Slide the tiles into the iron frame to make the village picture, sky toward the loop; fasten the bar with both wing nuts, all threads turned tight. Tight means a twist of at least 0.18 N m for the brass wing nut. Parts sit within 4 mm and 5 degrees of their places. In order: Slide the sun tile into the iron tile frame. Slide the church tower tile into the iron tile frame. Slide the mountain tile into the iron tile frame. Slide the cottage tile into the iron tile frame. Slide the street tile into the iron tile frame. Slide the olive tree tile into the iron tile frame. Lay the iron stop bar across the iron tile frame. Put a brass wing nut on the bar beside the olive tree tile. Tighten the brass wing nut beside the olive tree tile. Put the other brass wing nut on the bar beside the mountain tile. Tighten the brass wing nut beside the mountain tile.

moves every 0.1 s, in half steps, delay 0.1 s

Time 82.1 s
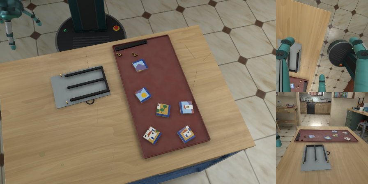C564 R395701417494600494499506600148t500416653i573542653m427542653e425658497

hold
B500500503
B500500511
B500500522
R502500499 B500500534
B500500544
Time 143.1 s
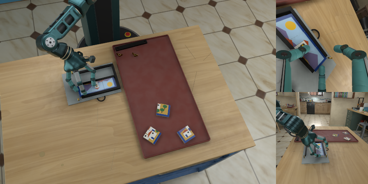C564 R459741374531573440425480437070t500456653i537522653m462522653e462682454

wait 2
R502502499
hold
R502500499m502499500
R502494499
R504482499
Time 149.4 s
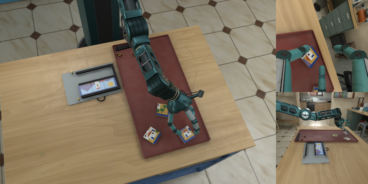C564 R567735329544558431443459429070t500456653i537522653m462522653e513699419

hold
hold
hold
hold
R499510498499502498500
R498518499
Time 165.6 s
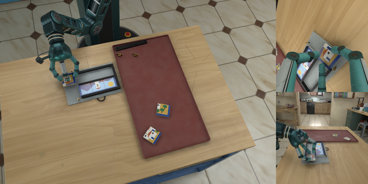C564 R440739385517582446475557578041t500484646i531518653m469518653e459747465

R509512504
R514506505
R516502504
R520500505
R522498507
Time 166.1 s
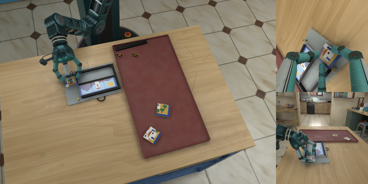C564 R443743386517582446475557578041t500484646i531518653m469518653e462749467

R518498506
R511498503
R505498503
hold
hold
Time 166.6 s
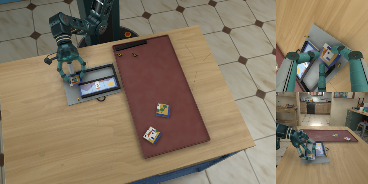C564 R447743387517582446475557578041t500484646i531518653m469518653e464751469

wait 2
Rt500496501i479488491m521488491
Rt500485504i492495497m508495497
Rt500476505i504502499m496502499
Rt500477505i507504500m493504500
Rt500486502i508505500m492504500
Ri505503501m495503501
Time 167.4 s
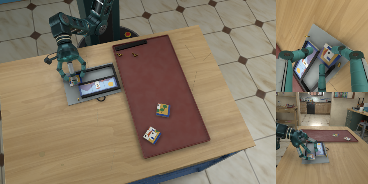C564 R447743387517582445475557578059t500462652i533519652m467519652e464750469

Ri502501500
hold
Rm501500500
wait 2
R501498498502500493500
R503496497504500484500
R512496499505500480500
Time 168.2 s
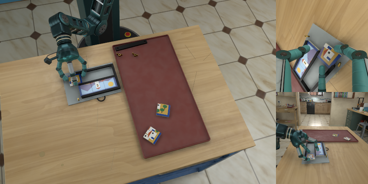C564 R447742387519582446477557579070t500457652i538522652m462522653e464750468

R521496503508500481500
R533496508505500488500
R540498512
R541500514
R536500511
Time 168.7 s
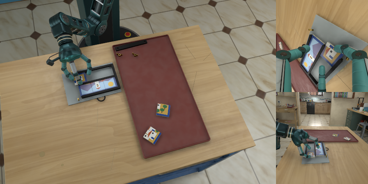C564 R454741388529581450484556581070t500457652i538522652m462522653e465750468

R527500508
R517500504
hold
R502500501
hold
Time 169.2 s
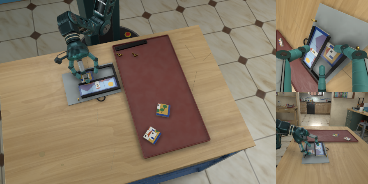C564 R460741390529581449484556581070t500457652i538522652m462522653e468752470

hold
R500492500i499500500
R499482498
R495468489502492499500
R492456477504480501500
R487448458508464506500
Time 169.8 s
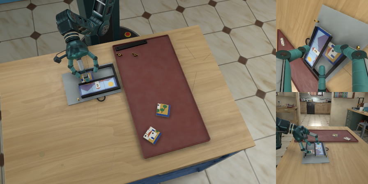C564 R460738389530582451482556581070t500457652i537522652m462522653e466750466

R492444438512450513500
R524456426508448525500
R559474418503454536500
R589494419498466542500
R602510424493474543500
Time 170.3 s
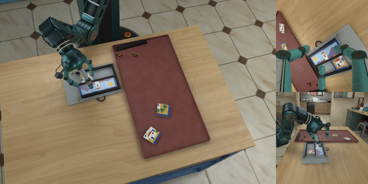C564 R464726373531591471441542569070t500457652i537522652m462522653e458730441

R607516427489476544500
R607516427487476545500
R607514427486474543500
R607514427487472545500
R607512427487474545500
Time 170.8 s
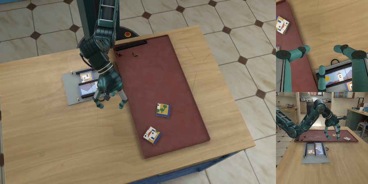C564 R492730352500595467414517548070t500457652i537522652m462522653e482723427

R606514431487476545500
R601516436484476543500
R596516440484478541500
R585516445487480537500
R573516454487480530500
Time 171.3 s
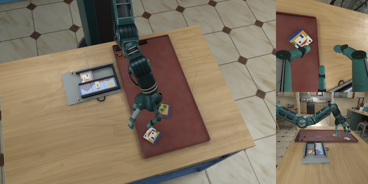C564 R520733333472584454405482526070t500457652i537522652m462522653e506711422

R552514468489484521500
R530508480493490512500
R510504491495496505500
R501502498
hold
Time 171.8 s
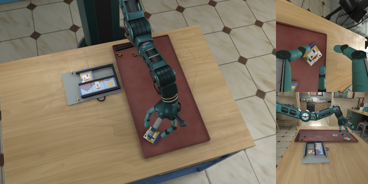C564 R532736325463575445407466516070t500457652i537522652m462522653e516702421

hold
R500508500
R498518501
R498526501
R499526498
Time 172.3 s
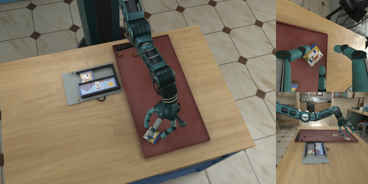C564 R532738325463575445407466517070t500457652i537522652m462522653e515703421

R500520500
R500512500
hold
hold
hold
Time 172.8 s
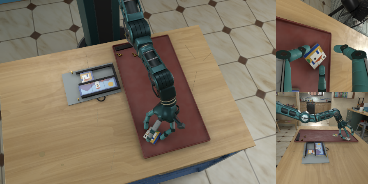C564 R532742325463575444407467517070t500457652i537522652m462522653e515704422

R500502500t500505500i495497500m505497500
R500504500t500511500i490494500m510494500
R500506500t500512500i490494500m511494500
Rm507496500
Rt500504499i494496498m507496498
R500502500t500511496i487492494m516491493
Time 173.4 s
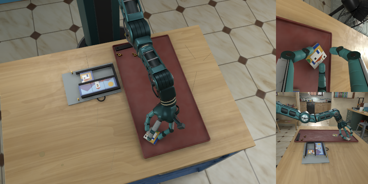C564 R532743325463575444407467517050t500466653i527516652m470517653e515704422

Rt500518493i480489490m524486488
Rt500519493m525486488
Ri491495496
Ri498499500
hold
hold
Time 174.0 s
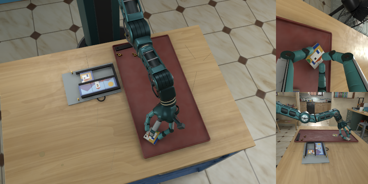C564 R532743325463575444407467517035t500466652i508505644m470517653e515705422

R500494500
R500486500
R500474500
R500466500
R500470500
R500480500
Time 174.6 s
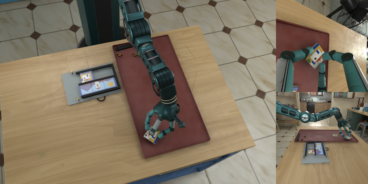C564 R532739325463575444407467517035t500466652i508505644m470517653e515703421

R500490500
hold
hold
hold
R486492504500506500500
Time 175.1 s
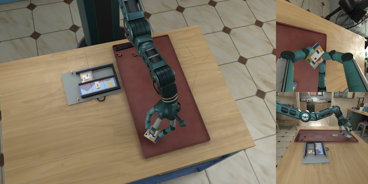C564 R532736325463575444407467517035t500466652i508505644m470517653e515702421

R471484508500514500500
R444482515500526500500
R419486523500538500500
R402496528500546500500
R396504529500548500500
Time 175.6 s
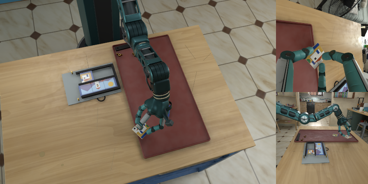C564 R517732329452575454413467537035t500466652i508505644m470517653e512706421

R395504532501550502500
R399502532501548502500
R414522528501540502500
R434542523501530502500
R462544514500518500500
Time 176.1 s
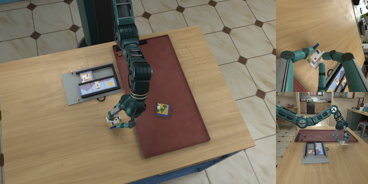C564 R490736338437575478436467569035t500466652i508505644m470517653e504713422

R487534505
R498522501
R502510499501500502500
R502504499
hold
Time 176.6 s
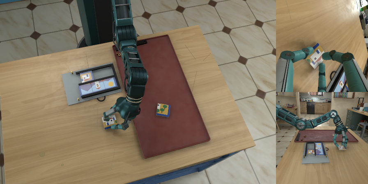C564 R487743339436574482440466573035t500466652i508505644m470517653e502716424

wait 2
Rt500517494i503501502m522487490
Rt500506497i513507505m511494495
Rt500495500i525514508m497502499
Rt500491500i526515506m492505499
Rt500491500m490506500
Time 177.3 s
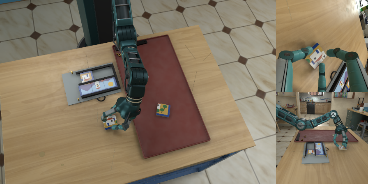C564 R487743339436574482440466573049t500464652i524514651m471517652e502716424

Rt500494500i509505501
Rt500498500m497502500
hold
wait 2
R500496500
R500486500e498488501
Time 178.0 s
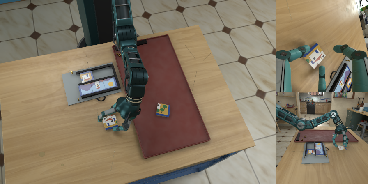C564 R487743339436574482440466573070t500456652i537521652m462522652e502716424

R500472500e498472501
R500458500e500460500
R501450502e499456498
R500450500e499456498
R500456500e500460500
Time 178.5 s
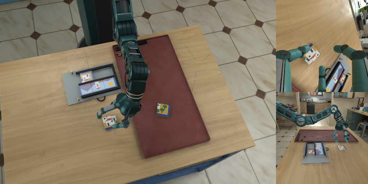C564 R487733340436574481440466573070t500456652i537521652m462522652e502709424

R500462500e500462500
R500464500e498464501
R500464500e498464501
R500464500e498464501
R500464500e498464501
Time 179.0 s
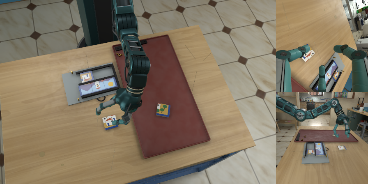C564 R487722339436574482440466573070t500456652i537521652m462522652e502698424

R500466500e498464501
R500464500e499464502
R500470500e499466502
R500482500e499476504
hold
